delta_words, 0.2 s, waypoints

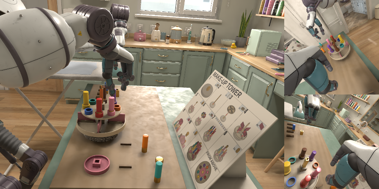R -62 274 691, 1 100 5, 64 -4 77, 17, tips 21 32 153, 23 85 155, 9 54 92. L -108 283 1019, 0 100 1, -17 -1 99, 19, tips 21 -30 153, 22 -86 155, 8 -55 93. Camera 1343, 3 39 92, 100 -7 0

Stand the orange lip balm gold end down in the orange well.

R right 41 down 36 near 20 tipnear 1 cw 3 tipright 1 open 1t500500500i500500500m500500500 L right 0 tipaway 0 open 1t500500500i500500500m500500500
